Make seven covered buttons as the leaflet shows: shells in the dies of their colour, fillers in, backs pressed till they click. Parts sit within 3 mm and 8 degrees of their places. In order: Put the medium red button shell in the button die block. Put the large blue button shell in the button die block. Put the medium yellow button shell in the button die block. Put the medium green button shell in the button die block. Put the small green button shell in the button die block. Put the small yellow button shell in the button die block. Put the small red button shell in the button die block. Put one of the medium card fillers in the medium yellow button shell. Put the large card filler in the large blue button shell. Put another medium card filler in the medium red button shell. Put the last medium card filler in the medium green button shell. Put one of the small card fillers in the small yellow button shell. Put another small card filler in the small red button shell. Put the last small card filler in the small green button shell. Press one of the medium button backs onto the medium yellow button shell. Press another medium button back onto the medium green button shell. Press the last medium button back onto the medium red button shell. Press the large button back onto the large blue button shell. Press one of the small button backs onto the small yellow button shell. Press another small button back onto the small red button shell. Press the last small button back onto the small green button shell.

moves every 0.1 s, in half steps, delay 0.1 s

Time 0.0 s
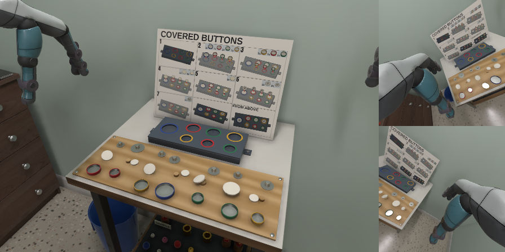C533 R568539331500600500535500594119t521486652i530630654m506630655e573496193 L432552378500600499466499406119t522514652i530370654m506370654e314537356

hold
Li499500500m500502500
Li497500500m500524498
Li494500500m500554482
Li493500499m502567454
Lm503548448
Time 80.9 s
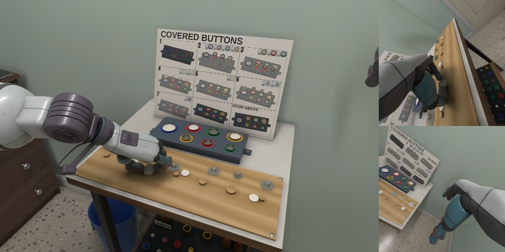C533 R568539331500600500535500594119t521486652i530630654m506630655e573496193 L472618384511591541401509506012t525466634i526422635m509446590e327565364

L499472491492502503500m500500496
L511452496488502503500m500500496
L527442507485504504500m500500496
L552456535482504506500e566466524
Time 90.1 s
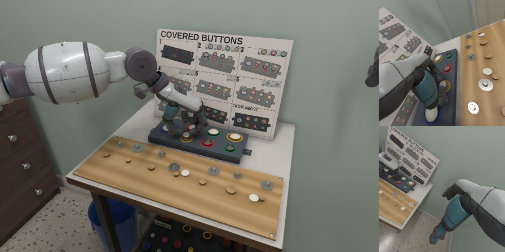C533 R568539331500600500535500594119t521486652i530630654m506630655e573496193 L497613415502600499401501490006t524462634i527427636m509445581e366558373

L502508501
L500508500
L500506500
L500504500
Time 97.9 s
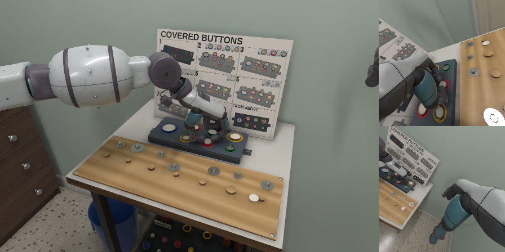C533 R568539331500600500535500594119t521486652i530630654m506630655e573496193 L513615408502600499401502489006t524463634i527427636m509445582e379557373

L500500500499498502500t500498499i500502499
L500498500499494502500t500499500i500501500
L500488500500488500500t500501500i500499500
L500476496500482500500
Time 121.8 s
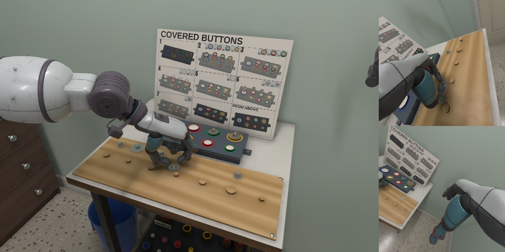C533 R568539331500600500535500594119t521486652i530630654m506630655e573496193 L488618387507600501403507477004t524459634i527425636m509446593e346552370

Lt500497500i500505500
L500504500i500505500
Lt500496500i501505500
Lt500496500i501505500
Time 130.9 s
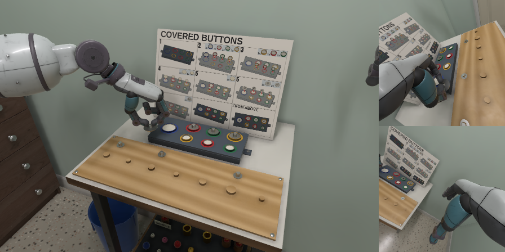C533 R568539331500600500535500594119t521486652i530630654m506630655e573496193 L474607421506600500401506486000t524457634i528431636m509446582e344553369

L557512546501506498500t501491496i501508496
L537518531503504499500t501490495i501509495m500499498
L520522515502504501500t501489495i501510495
L508518508i502510494
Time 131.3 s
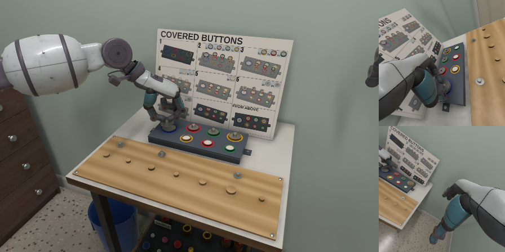C533 R568539331500600500535500594119t521486652i530630654m506630655e573496193 L483610428506600499401506490000t524457634i527431636m509445579e356557372

L503510503t501492496i501508496
L500504500t501495497i501505497
hold
hold
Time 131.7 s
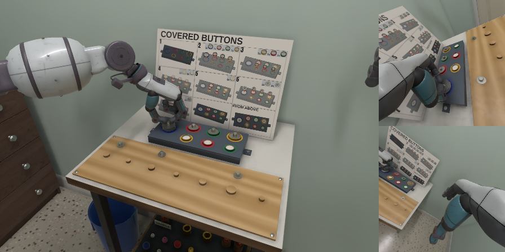C533 R568539331500600500535500594119t521486652i530630654m506630655e573496193 L483611428506600500401506490000t524457634i527432636m509445579e356557372

Lt501494497
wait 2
L500504500
L502506501
L502510501
L502510501
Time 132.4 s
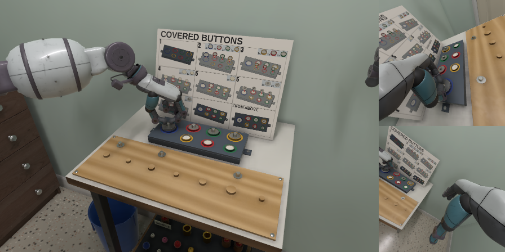C533 R568539331500600500535500594119t521486652i530630654m506630655e573496193 L483612428506600500401506490000t524457634i527432636m509445579e357558372

L500508500
L500504500
hold
hold
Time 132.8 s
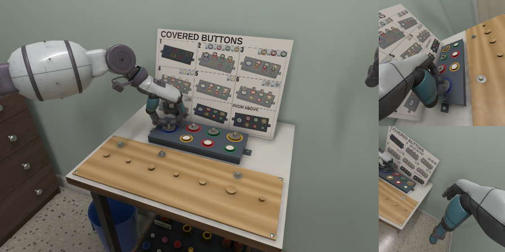C533 R568539331500600500535500594119t521486652i530630654m506630655e573496193 L483613428506600500401506490000t524457634i527432636m509445579e357559372

hold
Lt501492496i501507496m500500501
L500502500t502490495i502509495
L500512500
L500522500m500500499
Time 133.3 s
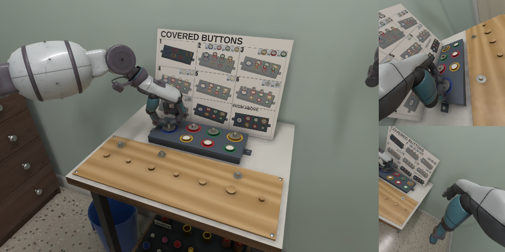C533 R568539331500600500535500594119t521486652i530630654m506630655e573496193 L483613428506600500401506490000t524457634i527431636m509445579e357559372

L500532500t502489495i502510494
L500540500500500500500t502487495i502512494e496512498
L500546500t502486494i502514493
L498546499t502484493i502516492
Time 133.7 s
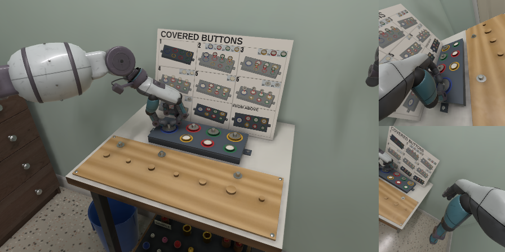C533 R568538331500600500535500594119t521486652i530630654m506630655e573496193 L483614428508600500401508489000t524457632i528431635m509445578e357559372

L498548499t503482492i504517491
Lt503480492i503519490
hold
L499546502
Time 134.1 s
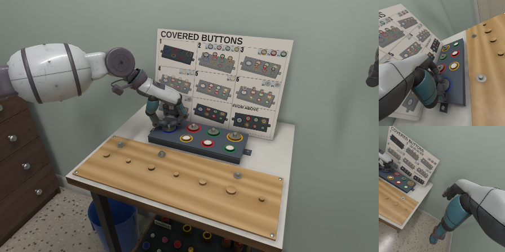C533 R568538330500600500535500594119t521486652i530630654m506630655e573496193 L483615428508600500401508489000t523457632i528430634m509445578e357560372

L500542500t502485494i502515493
L500522500t500495498i500505498
L498504499t499500500i499500500
L499500497499498502500t499501500i498499500
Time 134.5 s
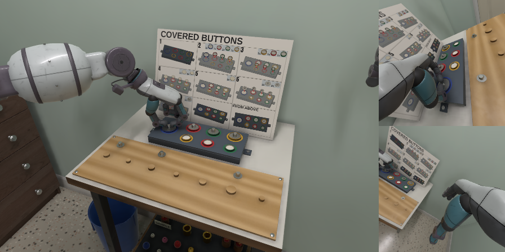C533 R568539331500600500535500594119t521486652i530630654m506630655e573496193 L483615428507600500401507489000t524457632i529431634m509445578e357560372

L498496499500494500500t500501500
L496486498t500502500i499498500
L490474498502496501500t500504500i499497500e486478498
L468470488502496501500t500506500i498492500m500501506e459474493
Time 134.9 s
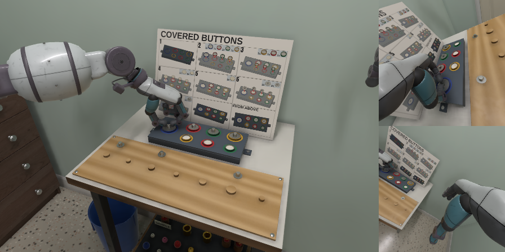C533 R568539331500600500535500594119t521486652i530630654m506630655e573496193 L483613428507600500401507487001t523458632i528429634m509445578e355557371

L441474475500494500500t501505501i499492501m500502509e429478487
L413484465m500502509e401486477
L398494459498496499500t501500501m500500508e391492471
L392500458500494500500m500499506e387496465
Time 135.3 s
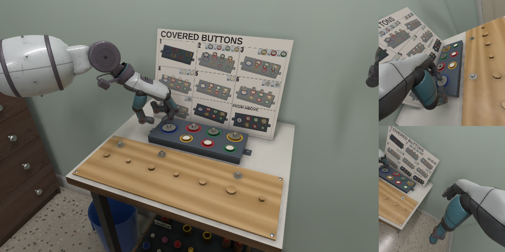C533 R568539331499600500535500594119t521486652i530630654m506630655e573496193 L470608423507600501402507483009t524464632i526421635m509447588e337554367

L396504458500494500500e391498460
L410512461497496501500
L428524469497496501500
L458534482497496501500
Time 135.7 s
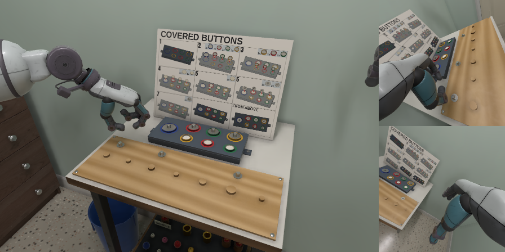C533 R568539331499600500535500594119t521486652i530630654m506630655e573496193 L450609414507600501402507480010t524463633i526420635m509446592e318554360

L482532492
L496522498
L500514500
hold
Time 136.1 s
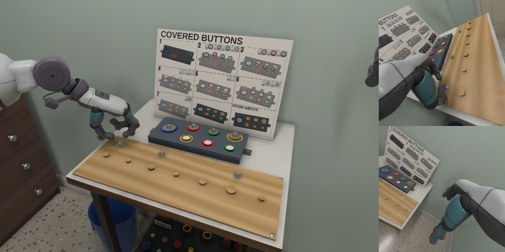C533 R568539331499600500535500594119t521486652i530630654m506630655e573496193 L446615413507600501403507478009t524463633i526420635m509446592e316556359

L500502500
hold
hold
L500510500t500499500i500502500
L500518500t500496500i500505500
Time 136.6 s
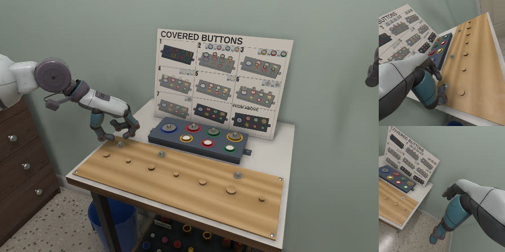C533 R568539331500600500535500594119t521486652i530630654m506630655e573496193 L446616413507600500403506478009t524463633i526420635m509446592e316557359

L500518500
L500510500t500496500i501505500
L500506500i501505500e500494500
Lt500498500i501505500
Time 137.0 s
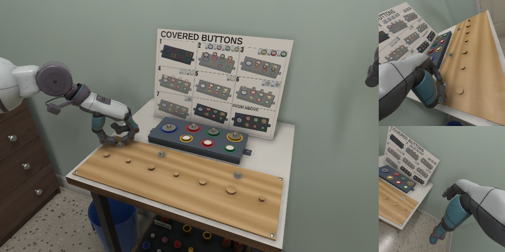C533 R568539331500600500535500594119t521486652i530630654m506630655e573496193 L446619413506600500403506478002t524459633i527426635m509446592e316558359

Lt500497500i500505500
Lt500497500i500505500
Lt500496500i500505500
Lt500499499i500502499
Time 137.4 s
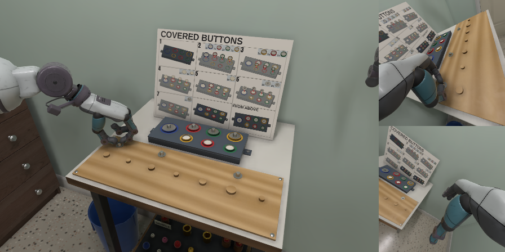C533 R568539331500600500535500594119t521486652i530630654m506630655e573496193 L446619413507600500403506478000t524457633i527431636m509446592e316557359

L500500500t501495497i501505496m500500497
L500490500t501492495i502508494m500501496
L500474500500502500500t501490495i502509494
L504452500t501489495i502510495m500500496
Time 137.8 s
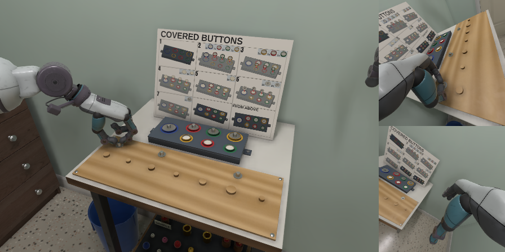C533 R568539331500600500535500594119t521486652i530630654m506630655e573496193 L446617413506600500403506478000t524457633i527432636m509446589e316556359

L517442501500504500500m500500496
L548450501500506500500m500500496e538478518
L580470501500506500500m500500496e564480529
L599486503500504500500
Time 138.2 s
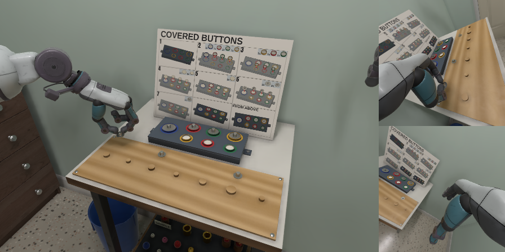C533 R568538331500600500535500594119t521486652i530630654m506630655e573495193 L452607413507600500402507481000t524456633i527431636m509446585e323552362

L601498504500504500500m500500496
L601500504500504500500e589502531
L601500504500504500500e590498528
L601500504501506498500m500499498e592496524
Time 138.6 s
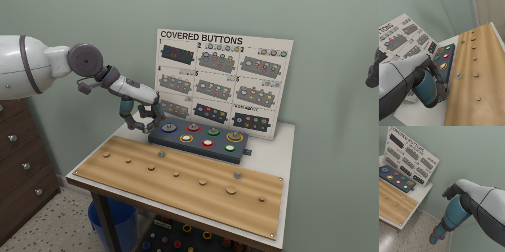C533 R568539331500600500535500594119t521486652i530630654m506630655e573496193 L473607413506600499401506484000t524456633i527431636m509446580e342552369

L599500503503506499500
L588506503
L574512501500504500500
L547518503501504498500
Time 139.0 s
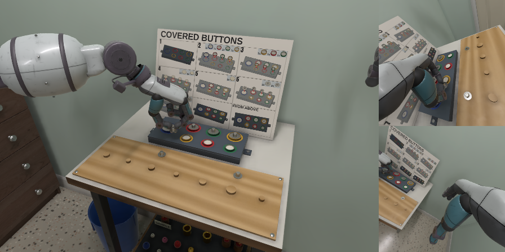C533 R568539331500600500535500594119t521486652i530630654m506630655e573496193 L492607414506600499401506488000t524456633i527431636m509445579e359553372

L525520502
L508516501
L503508499
L500504500
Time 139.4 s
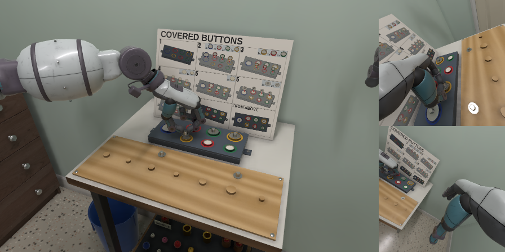C533 R568539331500600500535500594119t521486652i530630654m506630655e573496193 L497611414507600500401507489000t524456633i527431636m509445579e362556372

hold
hold
hold
L502504501
L504508502
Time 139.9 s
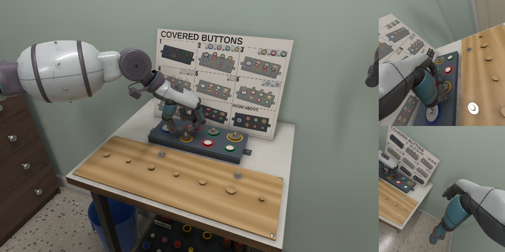C533 R568539331500600500535500594119t521486652i530630654m506630655e573496193 L497611415507600500401507489000t524456633i527431636m509445579e362556372

L502510501e504498500
L500510500
L500506500
L500508500
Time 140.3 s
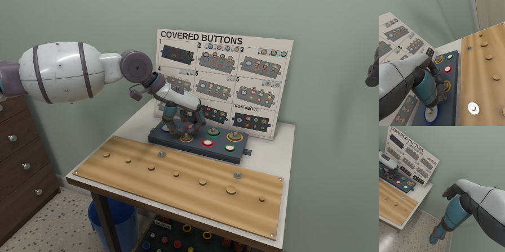C533 R568539331500600500535500594119t521486652i530630654m506630655e573496193 L497613415507600500401507489000t524456633i527431636m509445579e363556372

hold
hold
hold
L500510500t502485493i503515491m500499500
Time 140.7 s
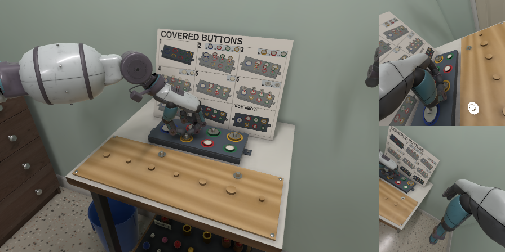C533 R568539331500600500535500594119t521486652i530630654m506630655e573496193 L497613415507600500401507489000t524456633i527431636m509445579e363556372

L500518500t503482491i504518488
L498528499t503481490i504519488
L498536499
L500540500
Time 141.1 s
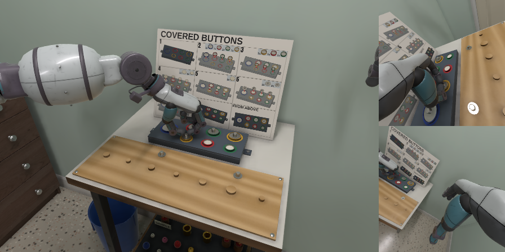C533 R568538331500600500535500594119t521486652i530630654m506630655e573496193 L497613415508600500401508489000t524456633i527431636m509444579e363557372

L500542500
L500542500
hold
hold
L500520500t501490496i502510495
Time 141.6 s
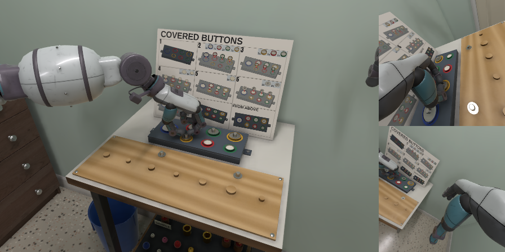C533 R568538331500600500535500594119t521486652i530630654m506630655e573496193 L497614415508600500401508489000t524457632i527431635m509444579e363558372

L500502500t500500501i500501500e502488501
L500498500499498502500t500501500i500499500
L498496499502496501500t500501500
L497488497502494501500t500502500i500498500
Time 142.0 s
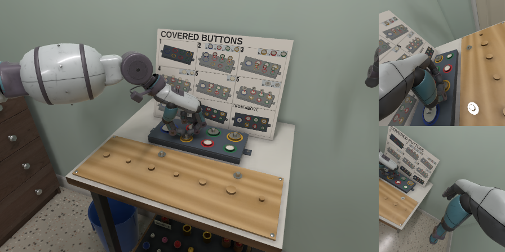C533 R568539331499600500535500594119t521486652i530630654m506630655e573496193 L497614415507600500401507488000t524457633i527431635m509444579e363556372

L492476494500494500500t500503500i500497500m500500501
L477474483500494500500t500506500i499492500m500501507
L456478470500494500500t500507500i499491500m500500507
L438488456500494500500t500505501i499493500m500500507e424482489
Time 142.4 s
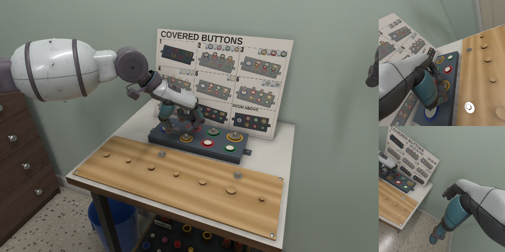C533 R569539331499600500535500594119t521486652i530630654m506630655e573496193 L493609411507600501402507484008t524463633i527423635m509445584e356552372

L428498450500494500500t500501501m499500507e413484485
L435514453498494499500m499501506e428490485
L452526464498494499500m500501505e443502486
L475532478497496501500m500500502e473506493
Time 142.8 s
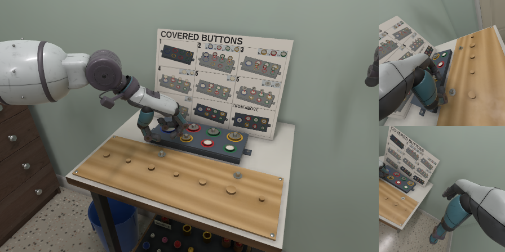C533 R568538331500600500535500594119t521486652i530630654m506630655e573496193 L480610402508600501402508479011t524464634i526420635m508446592e341550368

L489534491499496502500m500500501e488512497
L501516498
L498512499
L500502500
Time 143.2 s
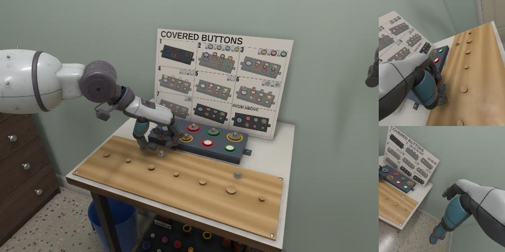C533 R568539331499600500535500594119t521486652i530630654m506630655e573496193 L479615401507600501403507477011t524464634i526420635m508446593e340552368

hold
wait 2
L500508500t500497500i500504500
L500516500t500495500i500505500
L500518500i500505500
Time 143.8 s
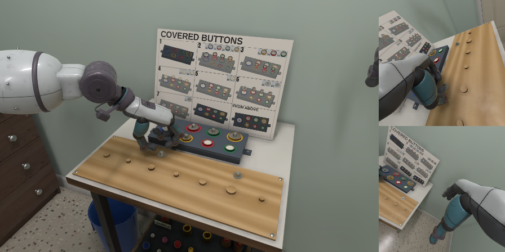C533 R568539331500600500535500594119t521486652i530630654m506630655e573496193 L479616401507600501403507478008t524463634i526422636m508446593e340553368

L500512500i501505500
L500508500t501498500i501505500
Lt501497500i501505500
Lt500497500i500505500
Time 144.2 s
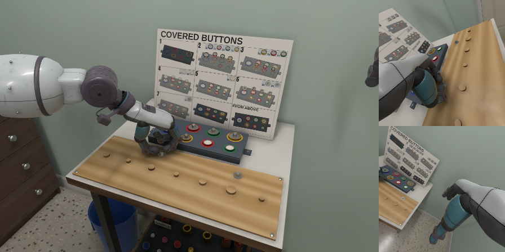C533 R568539331500600500535500594119t521486652i530630654m506630655e573496193 L479619401507600501403507478001t524459634i527428636m508446593e340554368

Lt500496500i500505500
Lt500496500i501505500
Lt500498498i500502498
L500500500t501495496i501506496m500500497
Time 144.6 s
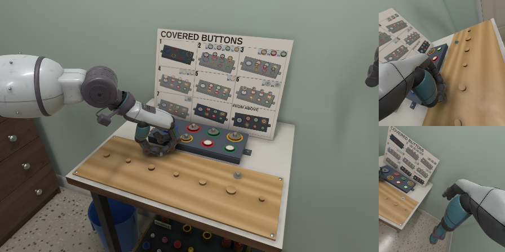C533 R568539331500600500535500594119t521486652i530630654m506630655e573496193 L479619401507600501403507478000t524457635i527432637m508446593e340554368

L500488500500502500500t501491494i502509494m500501496
L500472500500504500500t501490495
L507448503500506500500t501489495i502510494m500500496e510474502
L524438506500506500500m500500496
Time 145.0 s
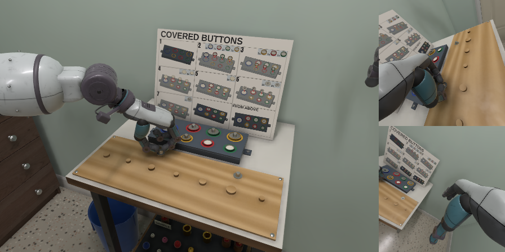C533 R568539331500600500535500594119t521486652i530630654m506630655e573496193 L479615401507600501402507479000t524457633i528432636m508447589e340552368

L558448512500506500500m500500496
L589474516497506501500m500500496
L609492520499506502500e610502519
L610500523500506500500m500500496e609504514
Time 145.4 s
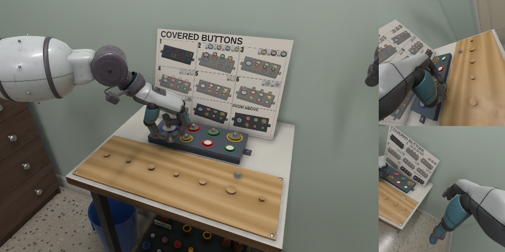C533 R568539331500600500535500594119t521486652i530630654m506630655e573496193 L492606404507600499402506484000t524457634i527432636m508446584e356550372

L596506519501506498500e603506509
L578512516501506498500m500499497
L552514511503506499500
L530522506
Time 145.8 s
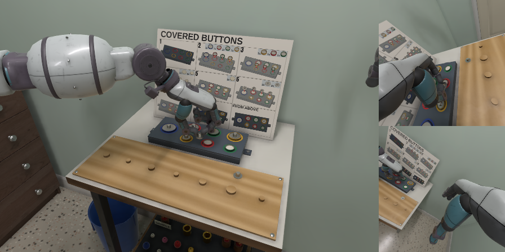C533 R568539331500600500535500594119t521486652i530630654m506630655e573495193 L510607407507600499401506488000t524457634i527432636m508446580e374552373

L512518503m500499499
L504512502
L499504502
hold
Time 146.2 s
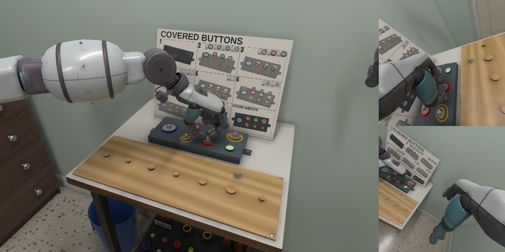C533 R568539331500600500535500594119t521486652i530630654m506630655e573496193 L513611408507600500401506489000t524457634i527432636m508444579e376554373

hold
hold
L502504501
L502508501
L502512501
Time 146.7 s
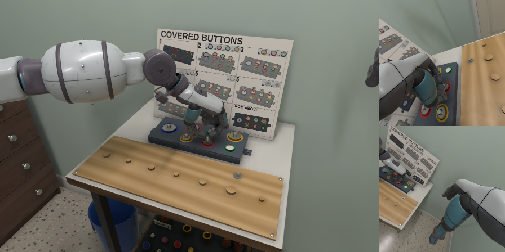C533 R568539331500600500535500594119t521486652i530630654m506630655e573496193 L513611408507600500401507489000t524457634i527432636m508444579e376554373

L502510501
L500508500
L500506500
hold
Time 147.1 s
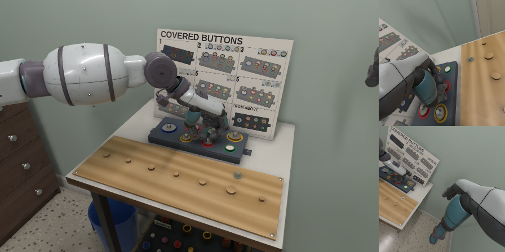C533 R568539331500600500535500594119t521486652i530630654m506630655e573496193 L513613408507600500401507489000t524457634i527432636m508444579e376555373

L500502500
hold
hold
L500510500t502484492i503515491
L500520500t503481490i504518489
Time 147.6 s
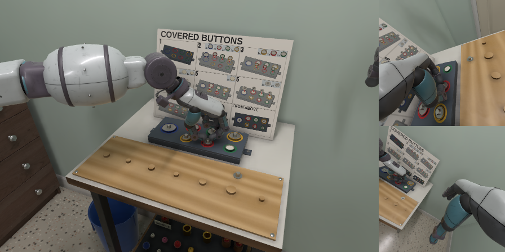C533 R568539331500600500535500594119t521486652i530630654m506630655e573496193 L513613408507600500401507489000t524457633i528432636m508444579e376555373

L500528500
L500536500
L499540502e502512501
L499544502e500512500
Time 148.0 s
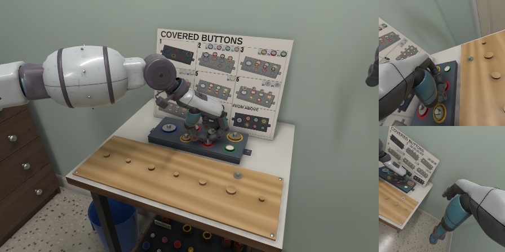C533 R568538331500600500535500594119t521486652i530630654m506630655e573496193 L513614408508600500401508489000t524457633i527431635m508444579e376556373

Le500512500
hold
hold
L500520500t501490496i502510495
L500502500t500500501i500501500
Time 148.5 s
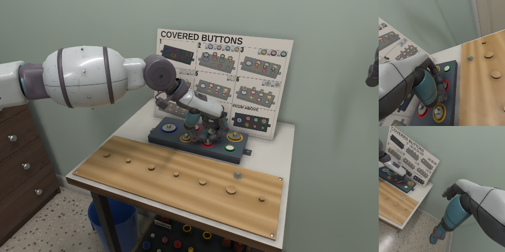C533 R568538331500600500535500594119t521486652i530630654m506630655e573496193 L513614408508600500401508489000t524457632i527431635m508444579e376556373

L502498501499498502500t500501500i500499500
L500498500500496500500t500501500
L499488497501496498500t500502499i500498500
L501476494501496498500i500498500m500500501e496476500
